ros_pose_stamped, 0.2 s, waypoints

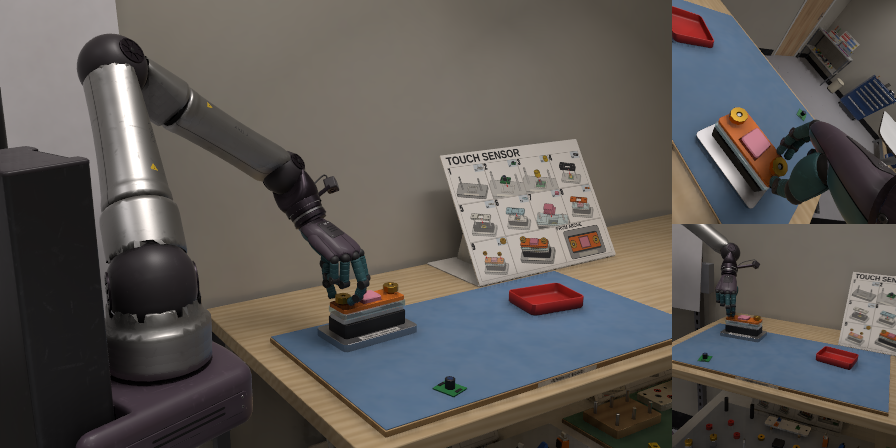R 480 48 100, 1 0 -100, 8 -100 0, 31, tips 15 24 125, 24 70 125, 7 70 125, -10 40 66, -22 39 59. Base. Camera -470 -787 571, 72 64 -26, 66 -75 -1
pose: {position: {x: 0.4805, y: 0.0481, z: 0.0999}, orientation: {x: 0.999, y: 0.041, z: 0.005, w: 0.002}}
gripper: {position: 0.0313}
thumb: {thumb_x: 0.0149, thumb_y: 0.0236, thumb_z: 0.1247}
index: {index_x: 0.0237, index_y: 0.0697, index_z: 0.1249}
middle: {middle_x: 0.0067, middle_y: 0.0700, middle_z: 0.1251}
ring: {ring_x: -0.0099, ring_y: 0.0405, ring_z: 0.0662}
little: {little_x: -0.0217, little_y: 0.0395, little_z: 0.0592}
base: {forward: 0.0000, left: 0.0000, turn_left: 0.000}

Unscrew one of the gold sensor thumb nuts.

pose: {position: {x: 0.4801, y: 0.0489, z: 0.0972}, orientation: {x: 0.971, y: -0.240, z: 0.000, w: -0.001}}
gripper: {position: 0.0316}
thumb: {thumb_x: 0.0150, thumb_y: 0.0236, thumb_z: 0.1247}
middle: {middle_x: 0.0057, middle_y: 0.0699, middle_z: 0.1251}
ring: {ring_x: -0.0100, ring_y: 0.0404, ring_z: 0.0653}
little: {little_x: -0.0214, little_y: 0.0396, little_z: 0.0596}
base: {forward: 0.0000, left: 0.0002, turn_left: 0.001}
